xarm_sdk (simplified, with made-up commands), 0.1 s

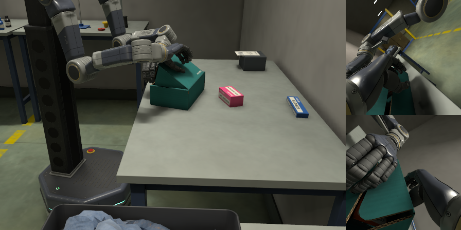R 548 -141 931, 49 44 -75, 5 85 53, 36, tips 5 26 122, 21 76 125, 4 77 125, -13 77 121, -28 79 109. L 422 -145 867, 9 -43 -90, 20 89 -41, 31, tips 15 -24 124, 21 -70 126, 4 -70 125, -13 -69 121, -24 -69 109. Base. Camera 793 -1306 1299, -21 88 -44, 97 24 1
right.set_servo_cartesian([548.4, -141.2, 931.0, 145.0, 23.4, 161.4])
right.set_gripper_position(316)
right.move_thumb(4.9, 25.6, 122.4)
right.move_index(20.8, 76.0, 125.4)
right.move_middle(4.1, 76.6, 125.4)
right.move_ring(-12.7, 77.1, 121.4)
right.move_little(-28.0, 79.2, 109.0)
left.set_servo_cartesian([422.4, -145.2, 866.5, -155.7, 9.9, 171.6])
left.set_gripper_position(270)
left.move_thumb(14.9, -24.2, 124.3)
left.move_index(21.0, -69.7, 125.5)
left.move_middle(4.1, -69.7, 125.3)
left.move_ring(-13.2, -69.4, 121.1)
left.move_little(-23.9, -69.2, 108.9)
base.move(0.0, 0.0, 0.0)

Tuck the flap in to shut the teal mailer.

right.set_servo_cartesian([542.9, -137.8, 909.3, 145.0, 22.1, 161.4])
right.set_gripper_position(408)
right.move_thumb(25.9, 14.6, 124.4)
right.move_index(20.7, 76.2, 125.5)
right.move_middle(4.1, 76.8, 125.4)
right.move_ring(-12.7, 76.9, 121.4)
right.move_little(-27.9, 79.0, 109.0)
left.set_servo_cartesian([405.3, -130.5, 875.1, -155.3, 10.0, 172.0])
left.set_gripper_position(269)
left.move_thumb(14.9, -24.3, 124.3)
left.move_index(21.0, -69.2, 124.7)
left.move_middle(4.1, -69.7, 125.2)
left.move_ring(-12.2, -69.4, 121.1)
left.move_little(-28.9, -74.2, 108.9)
base.move(-0.1, 0.1, 0.0)
